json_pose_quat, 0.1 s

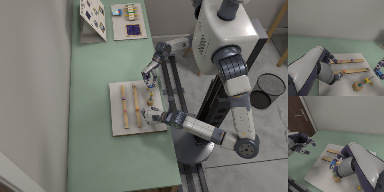R 344 -18 198, -7 70 -71, 100 10 0, 3, tips 18 33 124, 16 56 126, 6 45 63, -10 43 56, -22 42 50. L 381 132 191, 7 -74 -67, -99 -10 0, 20, tips 15 -22 124, 15 -71 125, 6 -43 74, -10 -40 66, -22 -39 59. Base. Camera 541 828 1388, -10 -55 -83, -99 14 3
{"right": {"position": [0.344, -0.018, 0.198], "rotation": [0.283, -0.621, -0.684, -0.258], "gripper": 0.003, "thumb": [0.018, 0.033, 0.124], "index": [0.016, 0.056, 0.126], "middle": [0.006, 0.045, 0.063], "ring": [-0.010, 0.043, 0.056], "little": [-0.022, 0.042, 0.050]}, "left": {"position": [0.381, 0.132, 0.191], "rotation": [0.273, 0.677, -0.612, 0.302], "gripper": 0.020, "thumb": [0.015, -0.022, 0.124], "index": [0.015, -0.071, 0.125], "middle": [0.006, -0.043, 0.074], "ring": [-0.010, -0.040, 0.066], "little": [-0.022, -0.039, 0.059]}, "base": [0.000, 0.000, 0.000]}

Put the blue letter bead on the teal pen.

{"right": {"position": [0.343, -0.012, 0.198], "gripper": 0.000, "thumb": [0.017, 0.049, 0.118], "index": [0.019, 0.038, 0.119], "middle": [0.006, 0.044, 0.064], "little": [-0.021, 0.042, 0.050]}, "left": {"position": [0.381, 0.133, 0.191], "index": [0.015, -0.071, 0.126], "middle": [0.006, -0.044, 0.073], "little": [-0.021, -0.038, 0.059]}}
